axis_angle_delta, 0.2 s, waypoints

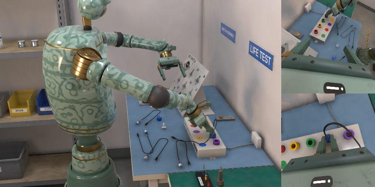R 602 -111 77, 63 -1 -78, -1 -100 0, 15. L 477 238 250, 20 -75 -63, -97 -26 0, 110. Base. Camera 182 -1699 898, 5 93 -35, 100 -7 -4

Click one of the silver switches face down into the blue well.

right position: -0.1 -0.1 -1.5; rotation: 0.01 1.00 0.00 6.1; gripper: 0.0
left position: 0.2 0.0 -0.1; rotation: 0.80 0.26 0.55 0.7
base: 0.0 0.0 0.0
